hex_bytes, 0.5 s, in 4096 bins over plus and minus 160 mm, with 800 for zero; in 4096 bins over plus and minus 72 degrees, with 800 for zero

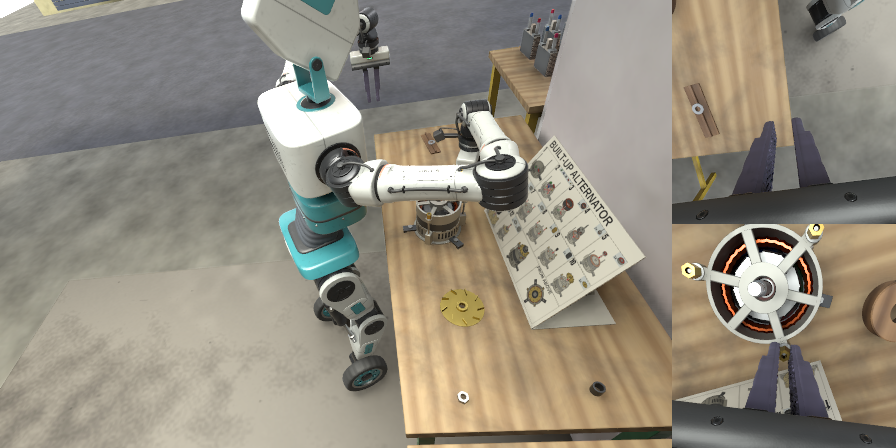R 262 750 803, 0 100 0, 44 0 90, 12. L 33 641 1252, 0 100 0, -100 0 -1, 20. Base. Camera 887, -12 71 70, 99 16 0

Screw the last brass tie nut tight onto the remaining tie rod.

7FE80280A7FB7F7E8DFFB800800800800800800D7D800800800
